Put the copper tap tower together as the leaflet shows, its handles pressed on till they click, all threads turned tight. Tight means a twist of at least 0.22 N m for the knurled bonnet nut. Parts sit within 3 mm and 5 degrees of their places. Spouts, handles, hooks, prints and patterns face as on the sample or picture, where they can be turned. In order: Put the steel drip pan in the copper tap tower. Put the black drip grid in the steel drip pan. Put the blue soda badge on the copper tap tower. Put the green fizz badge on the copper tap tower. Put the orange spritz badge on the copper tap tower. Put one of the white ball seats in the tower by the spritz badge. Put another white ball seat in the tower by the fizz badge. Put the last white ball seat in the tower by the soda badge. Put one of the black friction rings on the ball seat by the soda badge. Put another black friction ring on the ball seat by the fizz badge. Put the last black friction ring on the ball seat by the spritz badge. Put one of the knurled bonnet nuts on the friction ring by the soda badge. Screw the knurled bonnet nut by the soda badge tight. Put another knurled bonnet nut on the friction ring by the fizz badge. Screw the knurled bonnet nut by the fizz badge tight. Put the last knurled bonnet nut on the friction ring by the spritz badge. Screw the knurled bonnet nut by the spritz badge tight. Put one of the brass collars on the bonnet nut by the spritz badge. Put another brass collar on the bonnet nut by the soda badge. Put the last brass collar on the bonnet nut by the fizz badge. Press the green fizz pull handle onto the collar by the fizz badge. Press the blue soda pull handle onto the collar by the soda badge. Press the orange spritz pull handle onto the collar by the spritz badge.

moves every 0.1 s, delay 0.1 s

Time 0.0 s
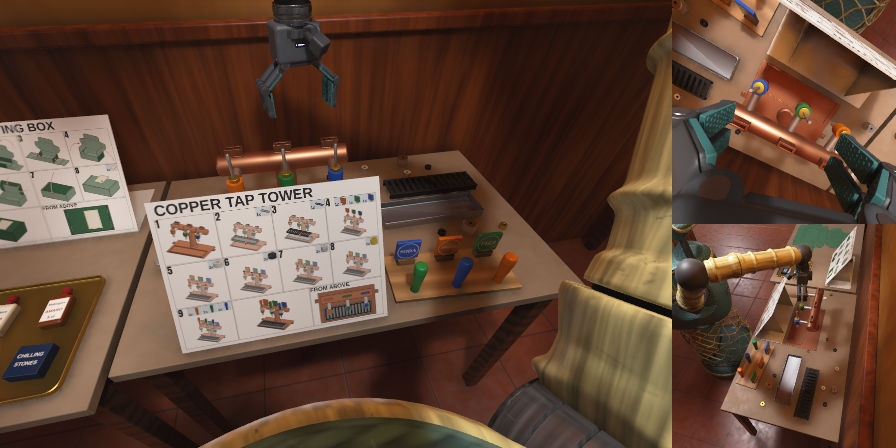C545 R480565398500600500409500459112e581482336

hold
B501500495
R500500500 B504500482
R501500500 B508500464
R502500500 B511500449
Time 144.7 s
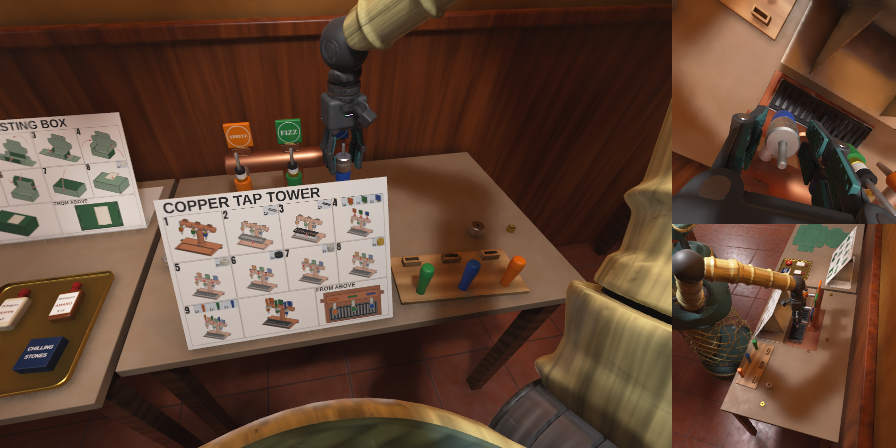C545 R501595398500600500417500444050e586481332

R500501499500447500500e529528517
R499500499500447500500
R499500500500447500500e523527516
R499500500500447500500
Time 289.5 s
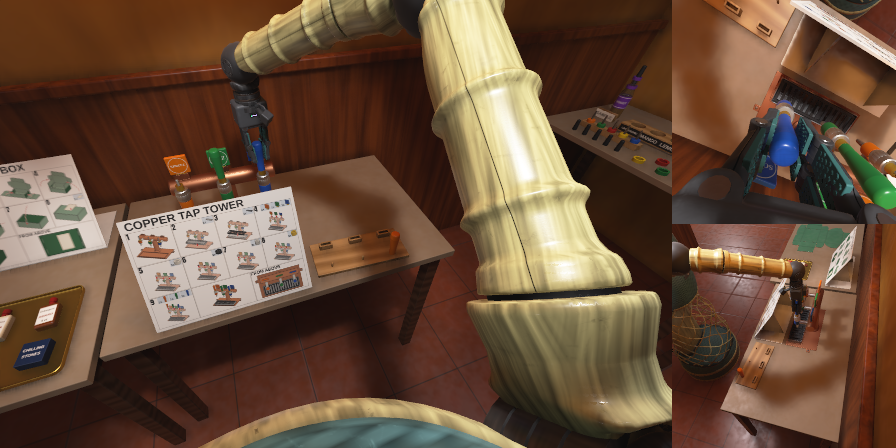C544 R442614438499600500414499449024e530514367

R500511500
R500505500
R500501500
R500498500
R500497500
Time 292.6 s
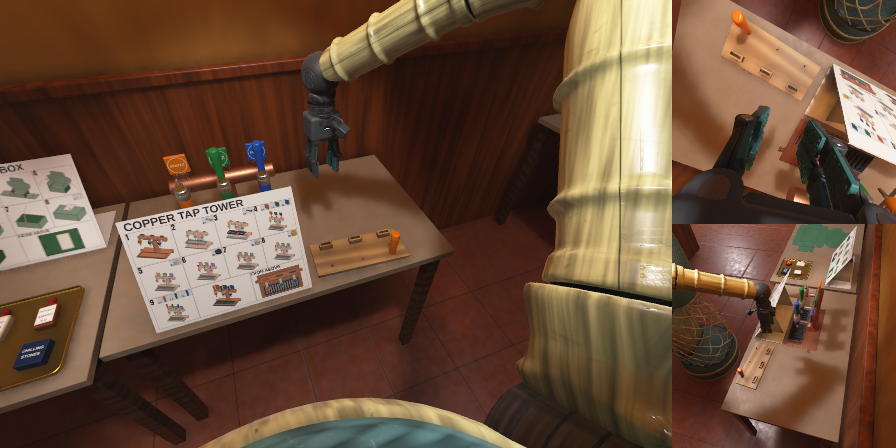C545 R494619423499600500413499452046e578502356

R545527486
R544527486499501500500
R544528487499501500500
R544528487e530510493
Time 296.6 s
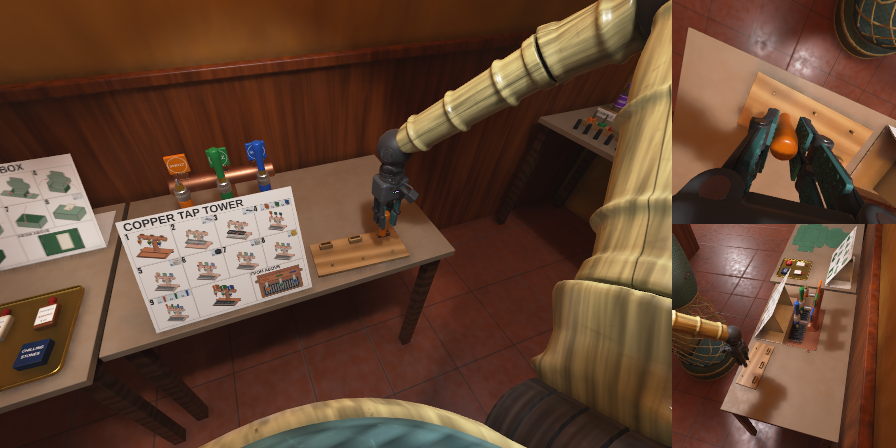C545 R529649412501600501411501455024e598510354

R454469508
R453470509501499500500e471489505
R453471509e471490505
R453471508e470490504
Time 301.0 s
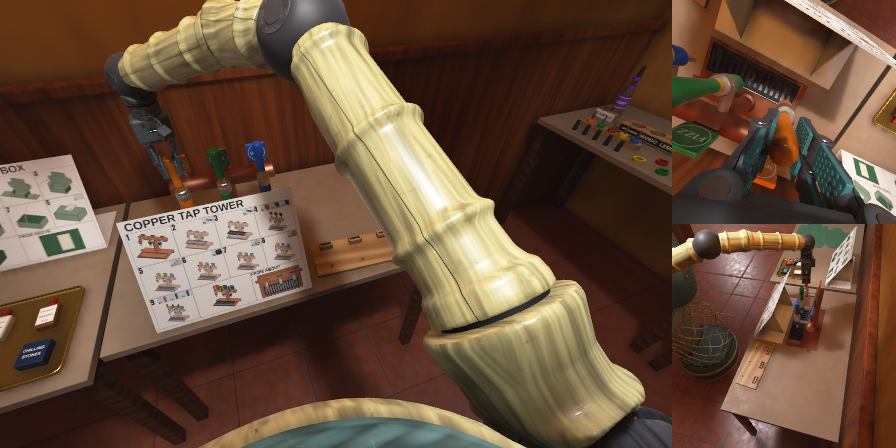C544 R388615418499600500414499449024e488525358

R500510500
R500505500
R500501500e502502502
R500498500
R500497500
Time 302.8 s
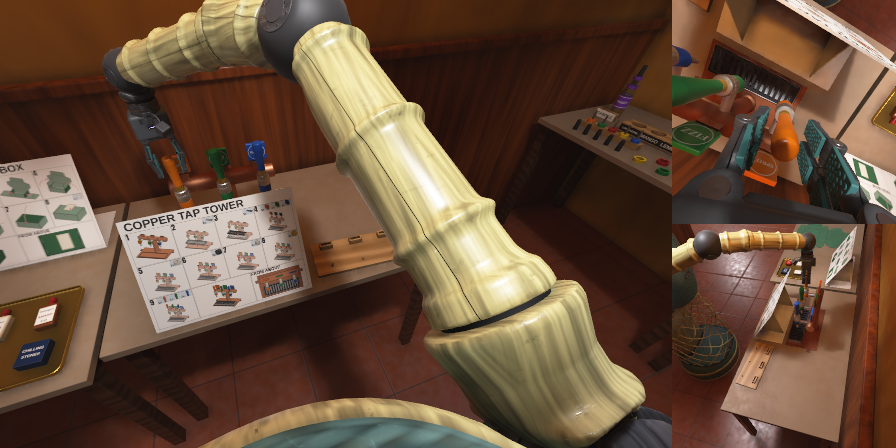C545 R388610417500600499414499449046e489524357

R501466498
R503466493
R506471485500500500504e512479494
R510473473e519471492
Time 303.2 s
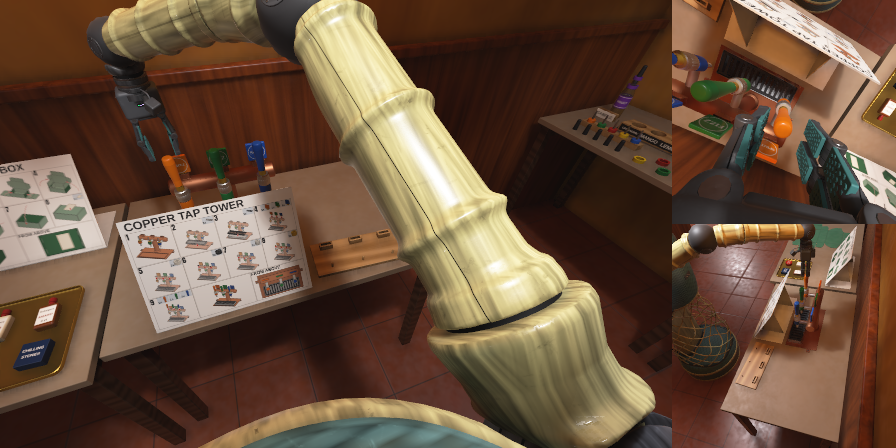C545 R390596414500600500414499449049e492515354

R513476464e523465488
R513480461e522466487
R512486465e519473489
R509492475
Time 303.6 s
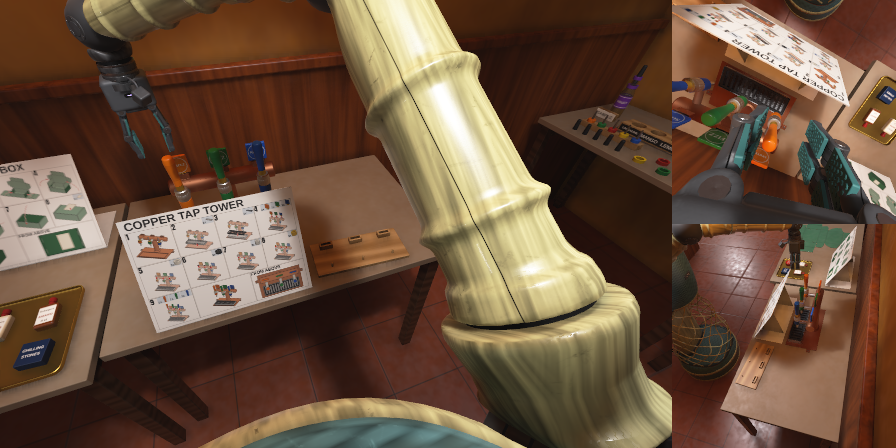C544 R395587399499600500414500449050e502501349

R506495485
R502498493
hold
hold
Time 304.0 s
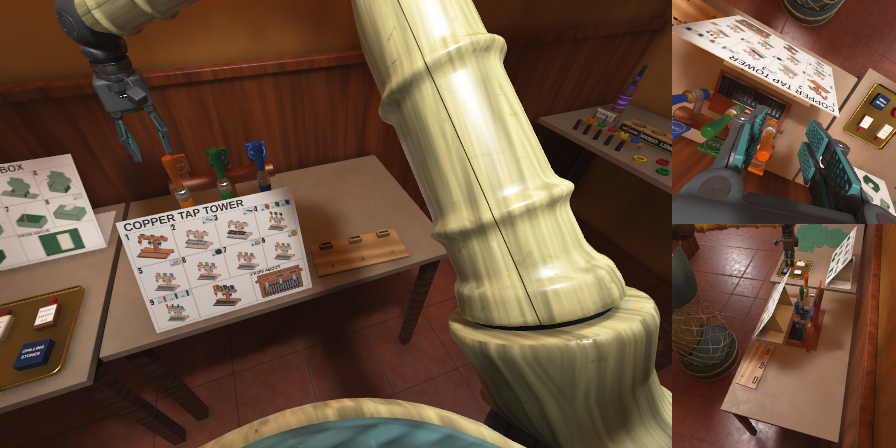C545 R397586395500600500414499449050e504498347

R500500500
hold
hold
hold
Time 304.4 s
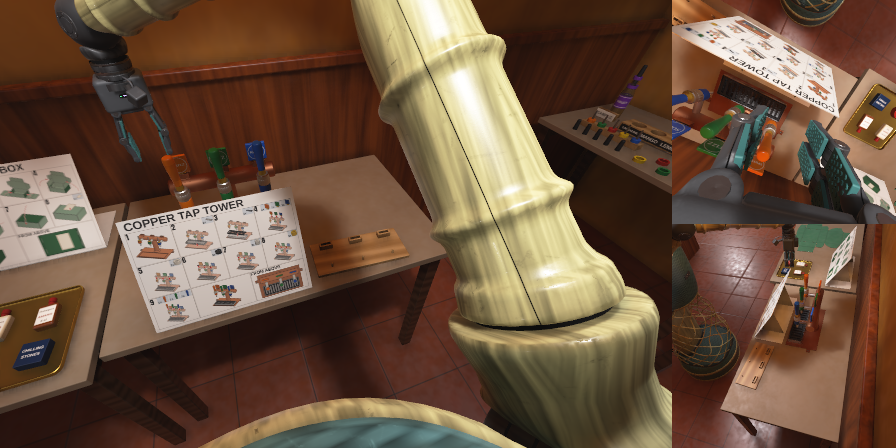C545 R397586395500600499414499449050e504498347

hold
hold
hold
hold
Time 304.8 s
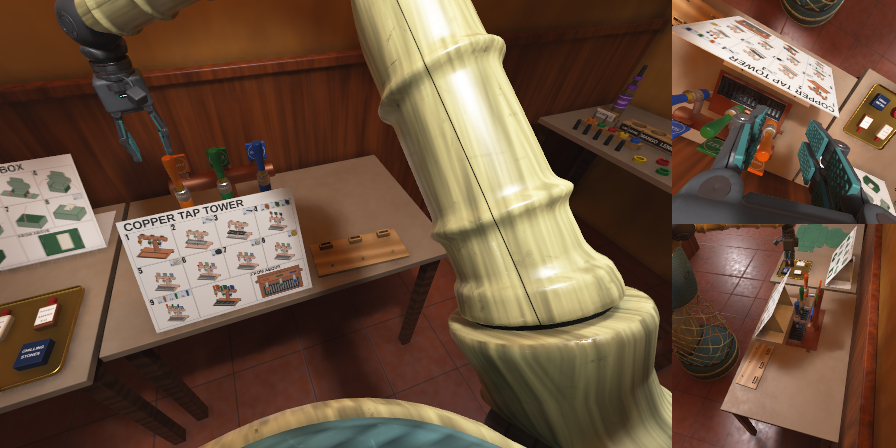C545 R397586395500600499414499449050e504498347

done
